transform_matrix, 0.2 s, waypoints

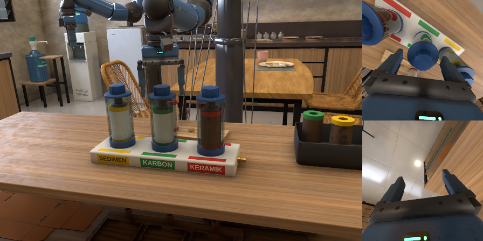R 620 -149 294, 0 0 -100, 0 100 0, 94. L 459 611 208, 0 0 -100, 95 -31 0, 94. Base. Camera 732 1419 409, -35 -88 -32, -92 39 -4
right matrix: -1.000 0.000 -0.001 0.620 0.000 1.000 -0.001 -0.149 0.001 -0.001 -1.000 0.294; gripper: 0.094
left matrix: 0.314 0.949 0.004 0.459 0.949 -0.314 0.000 0.611 0.002 0.004 -1.000 0.208; gripper: 0.094
base: 0.000 0.000 0.000

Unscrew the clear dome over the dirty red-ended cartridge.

right matrix: -1.000 0.000 0.000 0.620 0.000 1.000 0.000 -0.150 0.000 0.000 -1.000 0.294
left matrix: 0.297 0.955 0.011 0.447 0.955 -0.297 -0.004 0.622 -0.001 0.012 -1.000 0.243
